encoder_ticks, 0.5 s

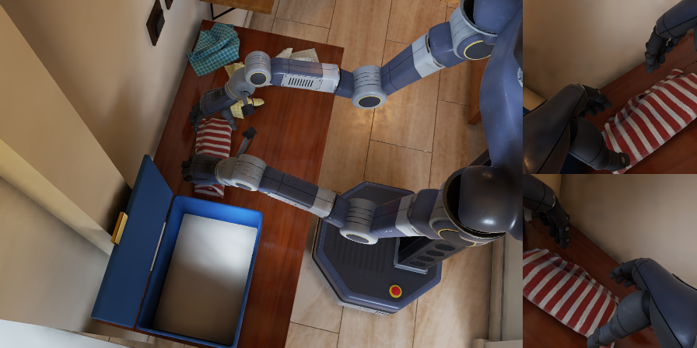R joints -10 40 -2 60 14 -61 -2, 646 -31 71, -1 19 -98, 96 27 4, 92, tips 15 -7 125, 21 100 125, 4 100 125, -13 101 122, -28 99 105. L joints -12 31 7 74 4 -63 4, 626 102 74, 7 -18 -98, -100 5 -8, 76, tips 15 -2 125, 21 -93 126, 4 -94 125, -12 -94 121, -28 -95 107. Torso joints 620. Base. Camera 402 538 1233, 7 -37 -93, -97 -23 2
1930,2503,2025,2729,2207,1356,2020,92,15,-7,125,21,100,125,4,100,125,-13,101,122,-28,99,105,1915,2396,2129,2895,2092,1334,2093,76,15,-2,125,21,-93,126,4,-94,125,-12,-94,121,-28,-95,107,620,0,0,2048

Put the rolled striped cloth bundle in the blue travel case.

1922,2532,2018,2677,2217,1321,2009,92,15,-7,125,21,100,125,4,100,125,-13,100,121,-27,101,105,1910,2355,2131,2923,2104,1362,2093,77,15,0,125,21,-94,126,4,-93,125,-12,-94,121,-28,-95,107,620,0,0,2048
